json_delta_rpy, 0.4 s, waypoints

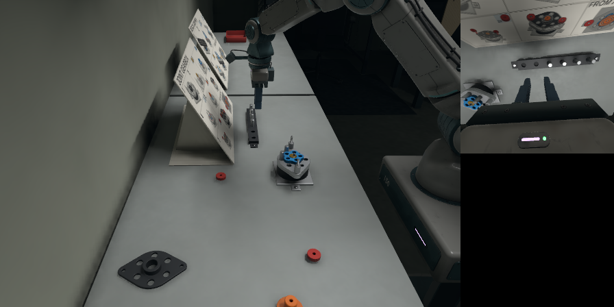R 510 -328 118, 0 0 -100, 1 -100 0, 27. Camera 572 650 563, 2 -84 -55, -100 -2 -1

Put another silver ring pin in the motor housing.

{"arm": {"position": {"x": 13.8, "y": -37.3, "z": -45.4}, "rotation": {"roll": 0.2, "pitch": -0.5, "yaw": 0.7}}}
